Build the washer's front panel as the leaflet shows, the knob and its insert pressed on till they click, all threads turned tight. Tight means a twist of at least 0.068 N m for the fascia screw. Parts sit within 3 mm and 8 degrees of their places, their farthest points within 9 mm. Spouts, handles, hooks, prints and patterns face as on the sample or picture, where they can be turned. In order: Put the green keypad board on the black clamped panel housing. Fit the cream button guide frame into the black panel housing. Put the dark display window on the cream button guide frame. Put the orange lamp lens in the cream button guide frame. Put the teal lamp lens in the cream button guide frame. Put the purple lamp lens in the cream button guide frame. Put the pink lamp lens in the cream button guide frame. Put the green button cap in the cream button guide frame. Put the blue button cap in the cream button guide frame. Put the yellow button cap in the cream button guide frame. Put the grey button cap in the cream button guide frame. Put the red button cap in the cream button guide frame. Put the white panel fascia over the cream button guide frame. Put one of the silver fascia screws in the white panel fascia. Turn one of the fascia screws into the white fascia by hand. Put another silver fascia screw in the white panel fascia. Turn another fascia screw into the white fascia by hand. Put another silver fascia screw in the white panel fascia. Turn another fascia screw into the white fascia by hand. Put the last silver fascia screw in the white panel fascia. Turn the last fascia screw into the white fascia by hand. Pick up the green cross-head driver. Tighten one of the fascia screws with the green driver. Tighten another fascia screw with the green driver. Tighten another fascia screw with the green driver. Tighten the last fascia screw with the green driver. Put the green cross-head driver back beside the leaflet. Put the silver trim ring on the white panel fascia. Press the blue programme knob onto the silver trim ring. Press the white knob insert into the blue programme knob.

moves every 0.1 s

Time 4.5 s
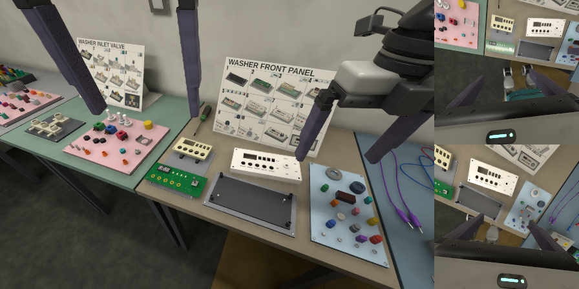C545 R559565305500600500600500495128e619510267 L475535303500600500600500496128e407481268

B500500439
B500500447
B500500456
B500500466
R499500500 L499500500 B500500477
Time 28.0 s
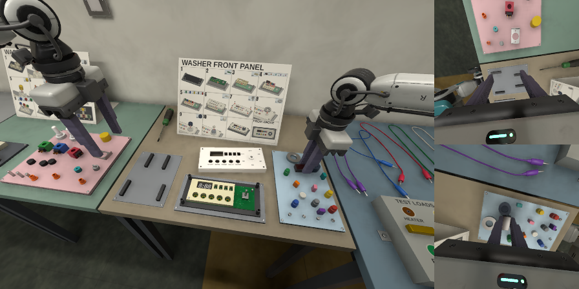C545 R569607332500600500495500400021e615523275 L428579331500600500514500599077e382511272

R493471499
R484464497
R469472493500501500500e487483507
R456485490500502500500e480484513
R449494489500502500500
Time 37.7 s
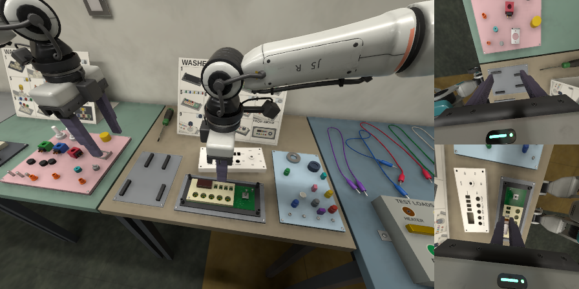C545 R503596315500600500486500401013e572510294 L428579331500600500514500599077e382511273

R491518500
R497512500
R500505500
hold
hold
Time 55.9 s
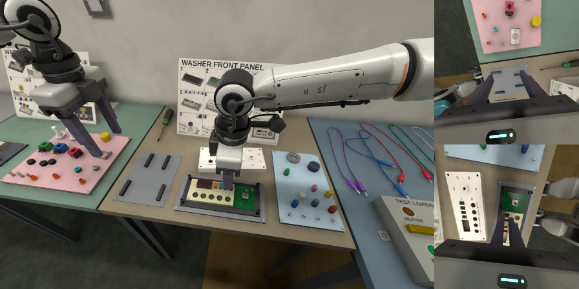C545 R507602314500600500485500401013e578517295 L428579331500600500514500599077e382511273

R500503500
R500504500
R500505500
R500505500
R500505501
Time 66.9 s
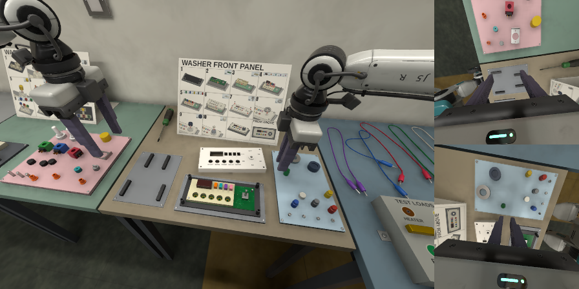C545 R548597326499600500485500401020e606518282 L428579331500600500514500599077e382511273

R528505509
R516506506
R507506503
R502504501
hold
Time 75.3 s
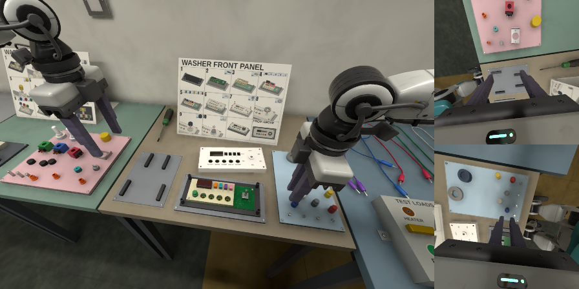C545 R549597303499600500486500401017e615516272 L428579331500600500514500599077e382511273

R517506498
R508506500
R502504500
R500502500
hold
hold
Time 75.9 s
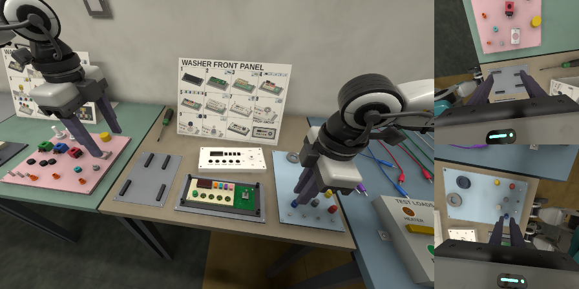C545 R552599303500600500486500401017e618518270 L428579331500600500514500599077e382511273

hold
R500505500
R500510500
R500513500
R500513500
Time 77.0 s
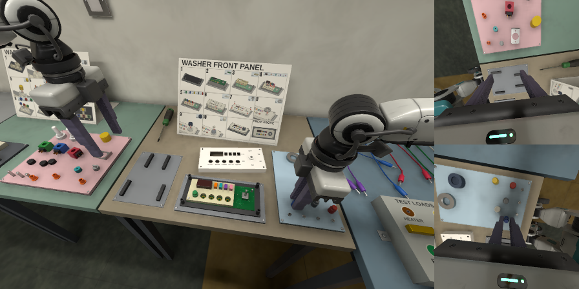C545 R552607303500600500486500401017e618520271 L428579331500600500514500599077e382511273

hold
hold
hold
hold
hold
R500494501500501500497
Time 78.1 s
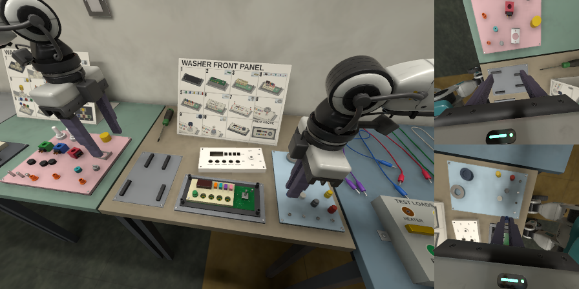C545 R543593304500600500485500401012e614514274 L428579331500600500514500599077e382511273

R450493504e459485529
R448498504e456489528
R448500504
R448500504
R449500505
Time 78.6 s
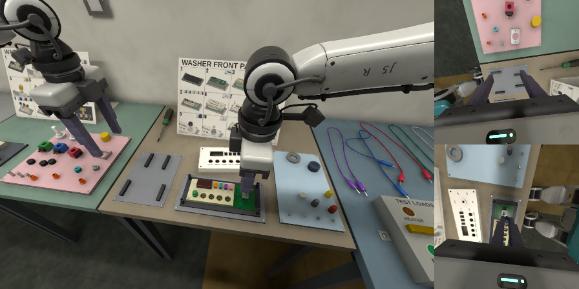C545 R515592306501600500485500401012e589509289 L428579331500600500514500599077e382511273

R449501505
R451504504
R455508504
R467514503
R480519502
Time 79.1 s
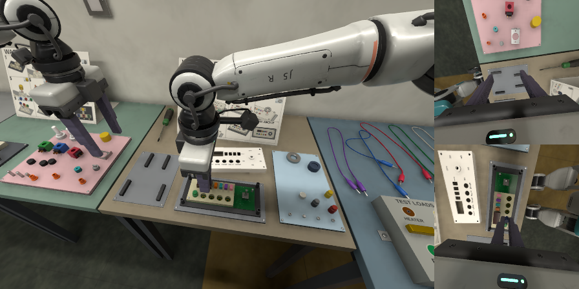C545 R492596308501600500485500401012e565512296 L428579331500600500514500599077e382511273

R491518501
R497512501
R500506500
hold
hold
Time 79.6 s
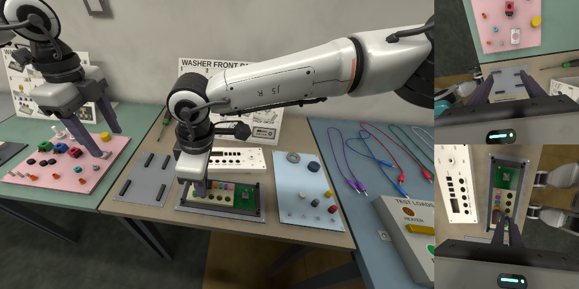C545 R491601308500600500485500401012e563515297 L428579331500600500514500599077e382511273

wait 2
R500500501
R501502501
R501505500
R500505500e499499500
R499505500
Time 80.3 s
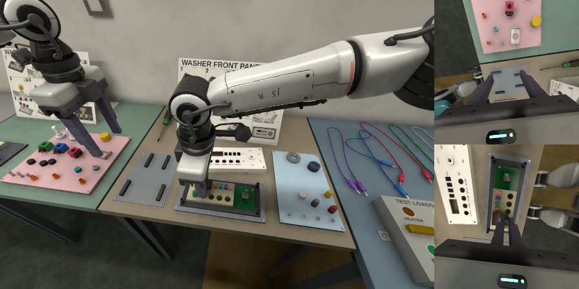C545 R491602308500600500485500401012e563516297 L428579331500600500514500599077e382511273

R500505500
R501505500
R500504500
R500503500500500500506
hold
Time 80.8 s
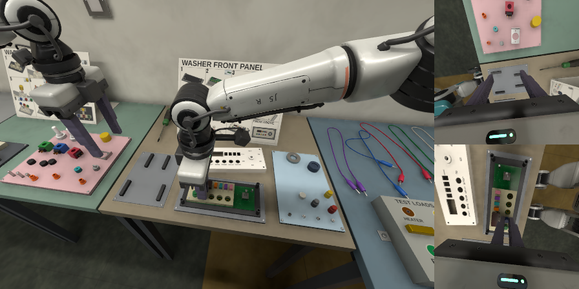C545 R491605308500600500485500401012e562517297 L428579331500600500514500599077e382511273

hold
hold
hold
hold
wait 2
R500493500
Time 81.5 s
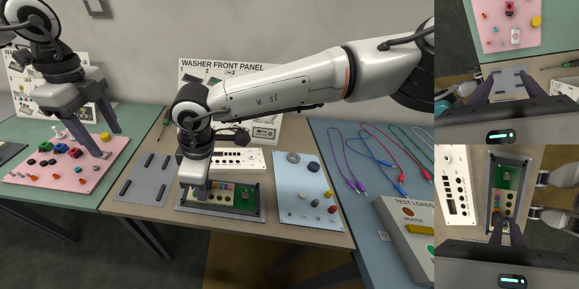C545 R491605308500600500485500401018e562517297 L428579331500600500514500599077e382511273

R503486500
R517481500
R534481501
R546487501
R551495501
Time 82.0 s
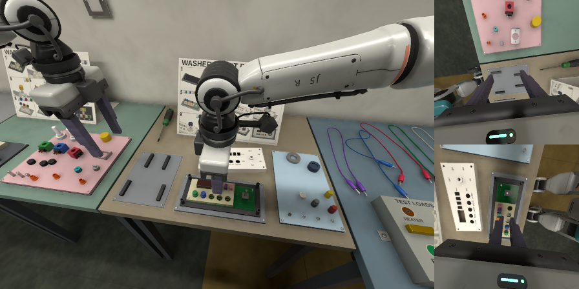C545 R504596309499600500485500401018e576512294 L428579331500600500514500599077e382511273

R553500501
R554500501e546499481
R555500501e546500477
R554500501e544503475
R554500501
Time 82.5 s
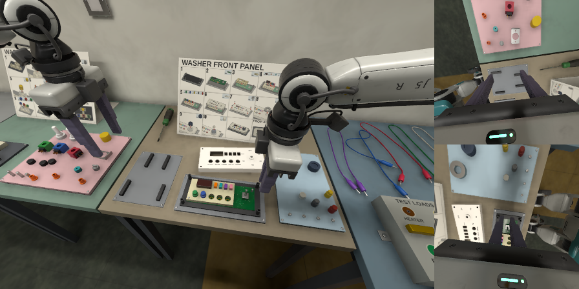C545 R533596309499600500485500401018e602513283 L428579331500600500514500599077e382511273

R553500501
R554501501
R554500501
R552500501e530509466
R549501501e524507468
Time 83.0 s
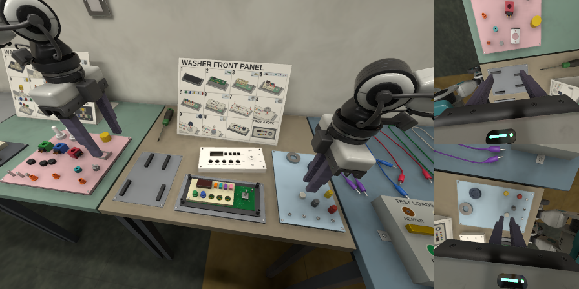C545 R562596309499600500485500401018e622518264 L428579331500600500514500599077e382511273

R543502501
R534504501
R520506501
R509507500
R503505501
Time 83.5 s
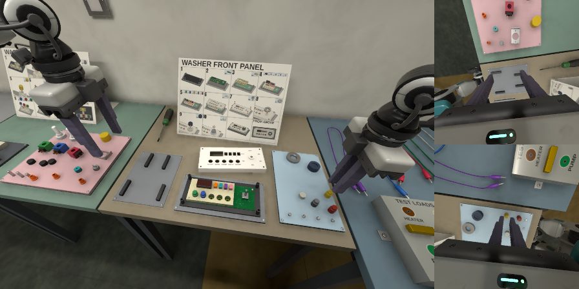C545 R578599310500600500485500401018e629522255 L428579331500600500514500599077e382511273

hold
hold
hold
hold
R500504499
R500509499
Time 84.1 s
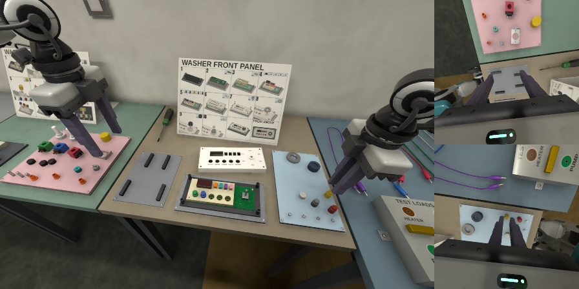C545 R578600310500600500485500401018e629523255 L428579331500600500514500599077e382511273

R500513500
R500514500
R500512500
R500509500
hold
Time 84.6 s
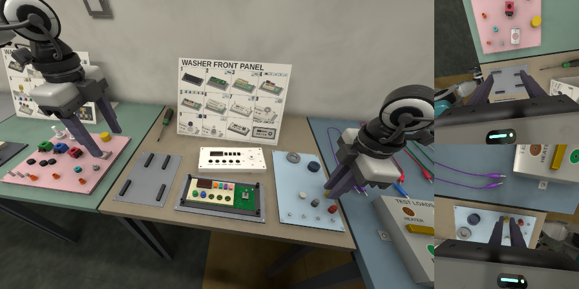C545 R578606310500600500485500401018e629525256 L428579331500600500514500599077e382511273

R500501500
R500500500500499500491
hold
hold
hold
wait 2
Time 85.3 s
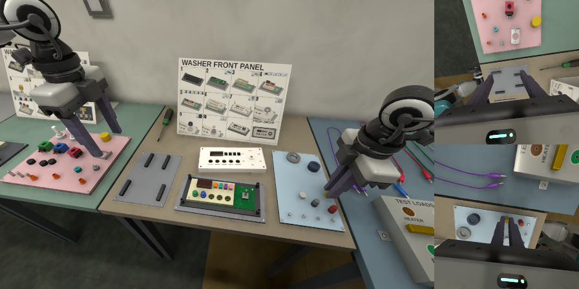C545 R578606310500600500486500401012e629525256 L428579331500600500514500599077e382511273

R500493500
R499483500
R491471500
R481464499e493483507
R465473499e485481519
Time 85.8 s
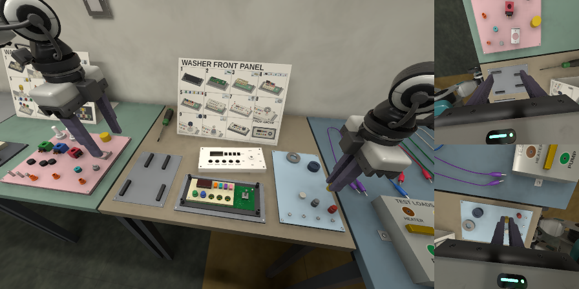C545 R574595309500600500486500401012e627521257 L428579331500600500514500599077e382511273

R452486498e477481529
R445496498e471482534
R444498499
R444500498
R444501498
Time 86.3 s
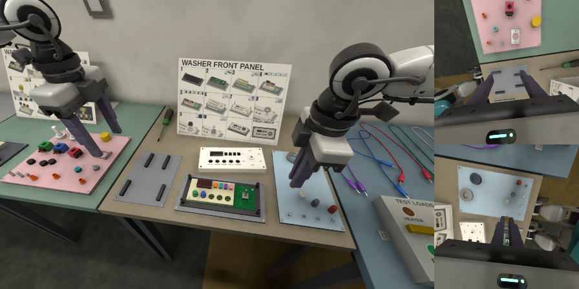C545 R548591309501600500486500401012e611512275 L428579331500600500514500599077e382511273

R444500498
R444500498e456491526
R444500498
R444500499
R446502499
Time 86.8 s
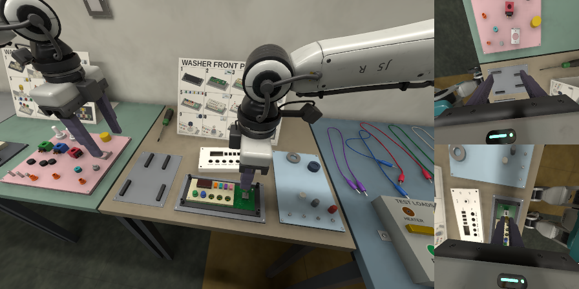C545 R518592308501600500486500401012e585509290 L428579331500600500514500599077e382511273

R449506498
R460513499
R474520500
R488519500
R497513500501500501500
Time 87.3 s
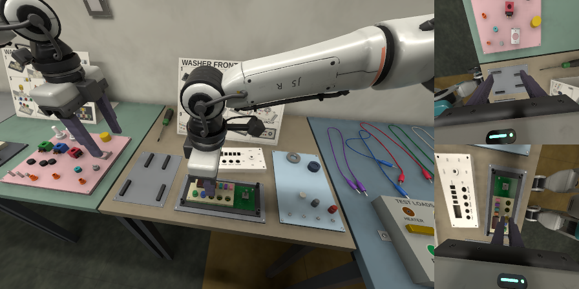C545 R496599307501600500486500401012e568513296 L428579331500600500514500599077e382511272

R500506500
R501502500
hold
hold
hold
R500501501
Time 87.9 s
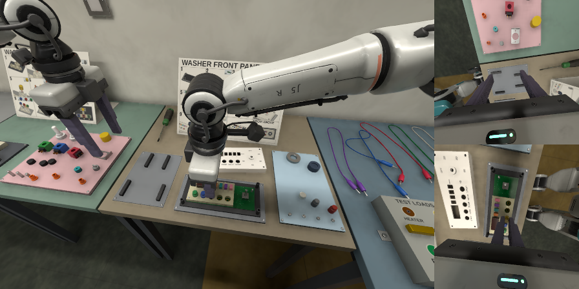C545 R496601307500600500486500401012e568513296 L428579331500600500514500599077e382511273

R500503501
R500504500
R501505500
R500505500
R500505500
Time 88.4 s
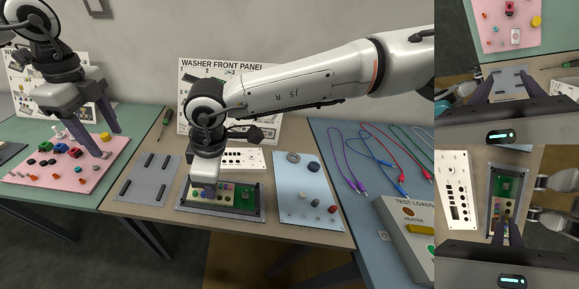C545 R496602307500600500486500401012e568515296 L428579331500600500514500599077e382511273

R500505500e498499500
R500505500
R500503500500500500506
hold
hold
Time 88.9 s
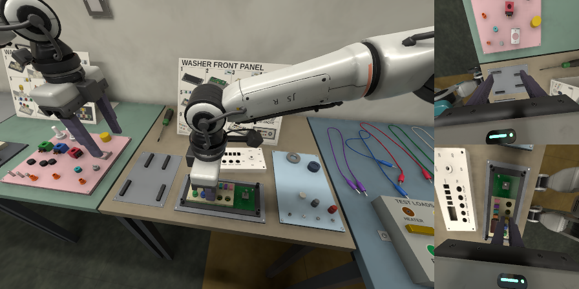C545 R496605307500600500486500401015e567515296 L428579331500600500514500599077e382511273

hold
hold
hold
R500493500
R503486500
R515482499
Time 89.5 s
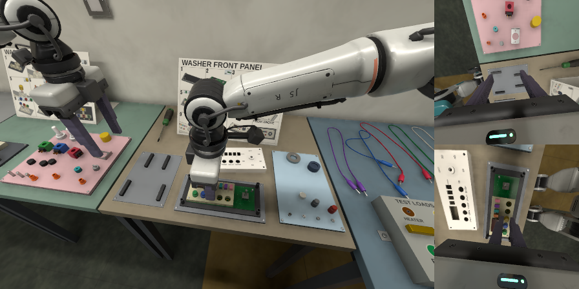C545 R497602307500600500486500401018e568513296 L428579331500600500514500599077e382511273

R529481498
R541487497
R548494497
R551499497
R551500497e545500479
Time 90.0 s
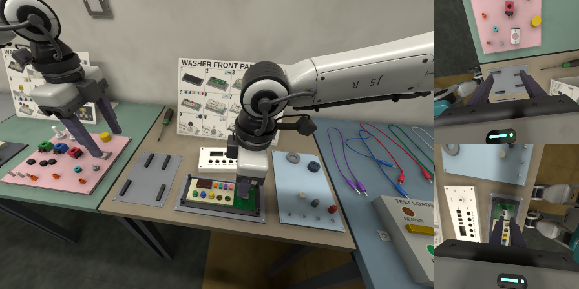C545 R519596306499600501486501401018e590511289 L428579331500600500514500599077e382511273

R551500497e543501476
R551500497e541504474
R551501497e541507471
R551501497e538509469
R549500497e534510468
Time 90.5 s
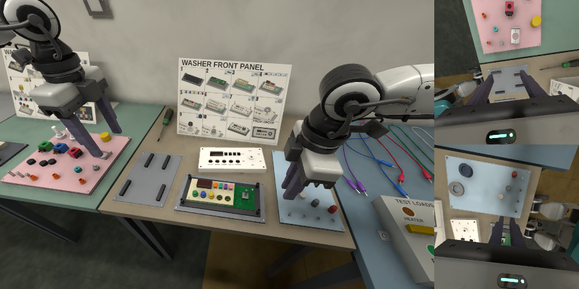C545 R544596304499600501486500401018e614514273 L428579331500600500514500599077e382511273

R546500498e530510468
R539503498
R530505498
R518506499
R508506500
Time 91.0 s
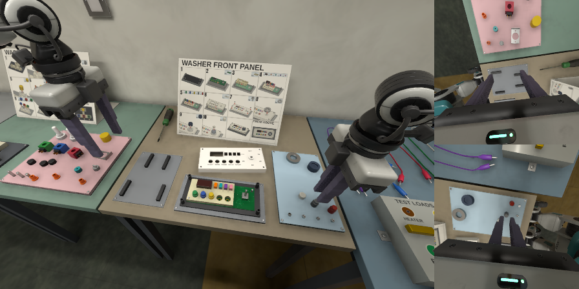C545 R565598303499600500486500401018e626519259 L428579331500600500514500599077e382511273

R502504500
R500502500
hold
hold
hold
R500505501
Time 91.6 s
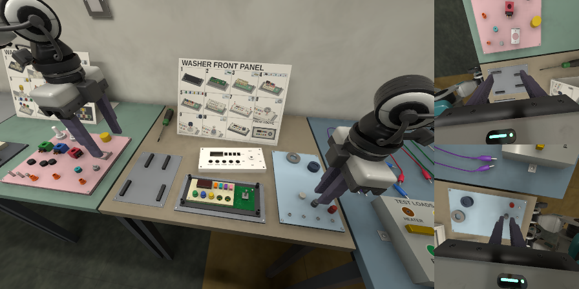C545 R566599303500600500486500401018e626520259 L428579331500600500514500599077e382511273

R500510501
R500513500
R500513500
R500511500
R500508500
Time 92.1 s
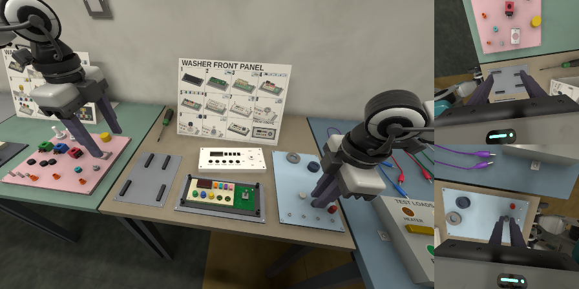C545 R566605303500600500486500401018e626522261 L428579331500600500514500599077e382511273

R500505500
hold
hold
R500499500500500500492
R500500500
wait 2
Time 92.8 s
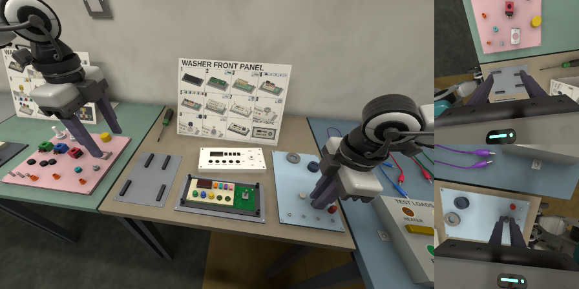C545 R566607303500600500486500401018e626523261 L428579331500600500514500599077e382511273

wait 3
R500500500500500500497
hold
hold
R500493500
R499484500
R493472500e496486500
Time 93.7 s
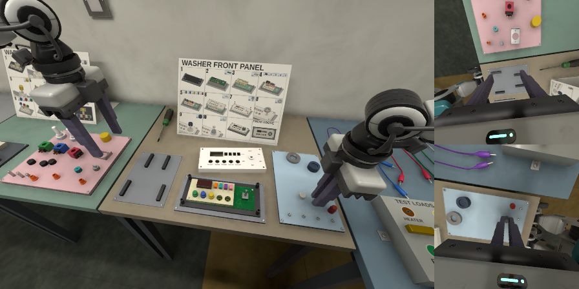C545 R566604303500600500486500401011e626522260 L428579331500600500514500599077e382511273

R485466501
R470472502
R455485502
R448495502e464483536
R447499503e460485535
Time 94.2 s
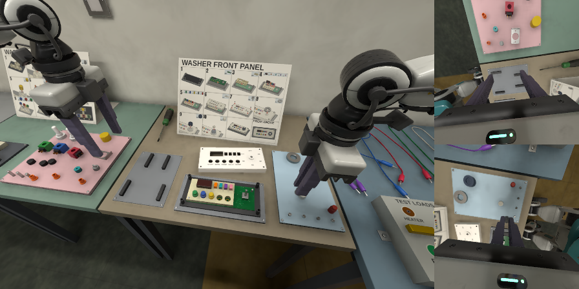C545 R547592304500600500486500401011e614512272 L428579331500600500514500599077e382511273

R447499503e458489532
R447500503e456492529
R447500502
R447501503
R448503503
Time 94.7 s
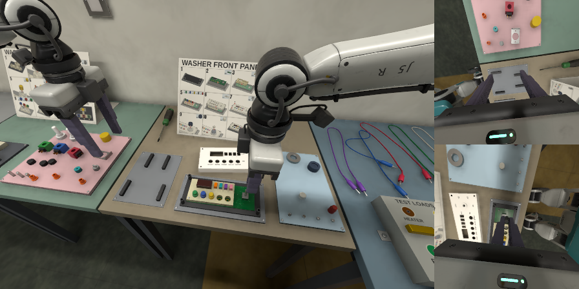C545 R518592306501600500486500401011e589507288 L428579331500600500514500599077e382511273

R453507502
R465514502
R478520501
R490518501
R498512501
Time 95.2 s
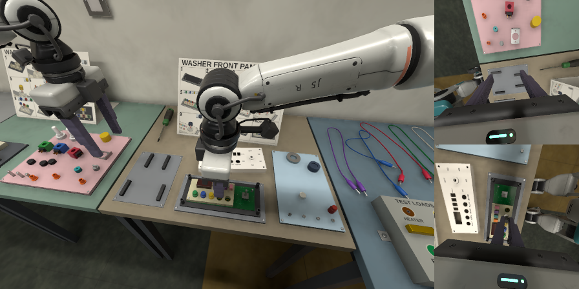C545 R502599307500600500486500401011e573512294 L428579331500600500514500599077e382511273

R501505500
R501502500
hold
R500500500
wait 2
R500501500
R499503501
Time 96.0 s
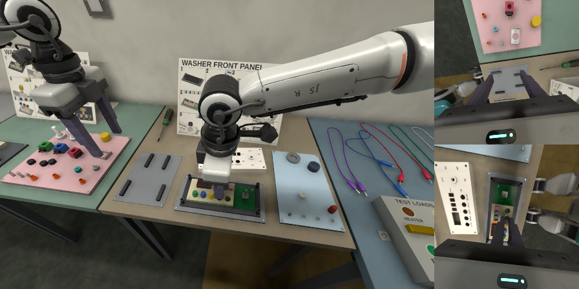C545 R502601307500600500486500401011e573512295 L428579331500600500514500599077e382511273

R499504500
R500505500e498499500
R500505500
R500505500
R500505500
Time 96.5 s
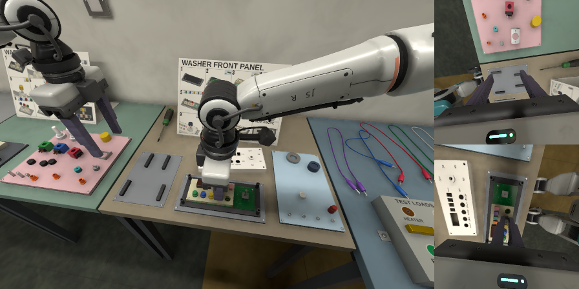C545 R502603307500600500486500401011e572513295 L428579331500600500514500599077e382511273

R500506500
R500503500500500500506
hold
hold
hold
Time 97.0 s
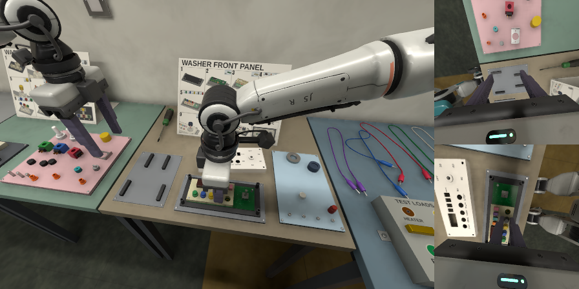C545 R502605307500600500486500401017e572514295 L428579331500600500514500599077e382511273

hold
hold
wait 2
R500493500
R503486500
R517481498
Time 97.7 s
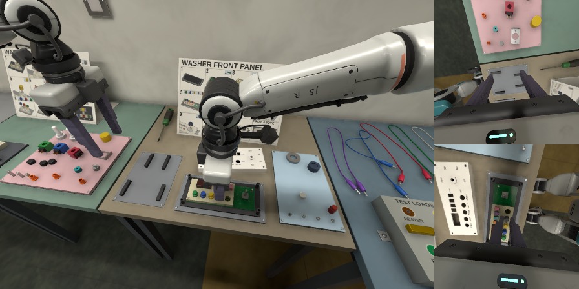C545 R503601307500600500486500401017e573512295 L428579331500600500514500599077e382511273

R532481496
R544487495
R551495495
R554499495e548500477
R553500494e547501473
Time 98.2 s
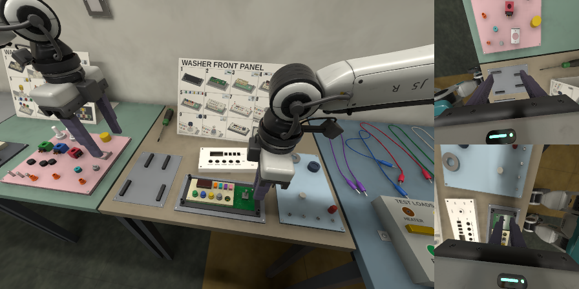C545 R529596304499600501486501401017e596510285 L428579331500600500514500599077e382511272

R553500494e545504470
R553500495
R553500495
R553501494
R552501495
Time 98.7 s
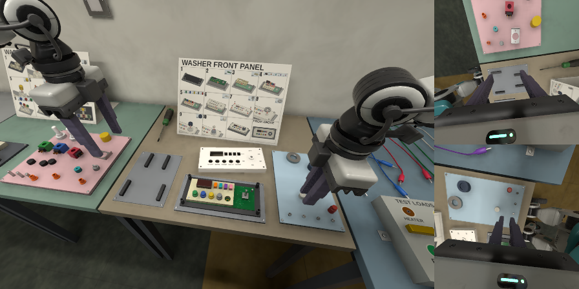C545 R557596301499600500486500401017e620515266 L428579331500600500514500599077e382511273

R549501495e528513461
R542502495
R532503497
R520506499
R510507499
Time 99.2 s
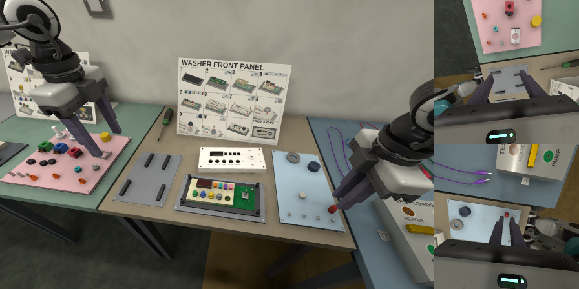C545 R575598299499600500486500401017e631522249 L428579331500600500514500599077e382511273

R503505500
hold
hold
hold
hold
R500505500
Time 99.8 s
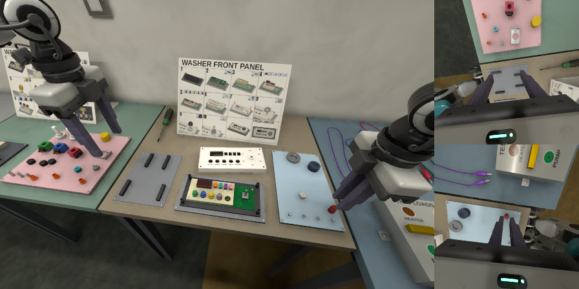C545 R575599299500600500486500401017e631523249 L428579331500600500514500599077e382511273

R500510500
R500513500
R500513500
R500511500
R500508500
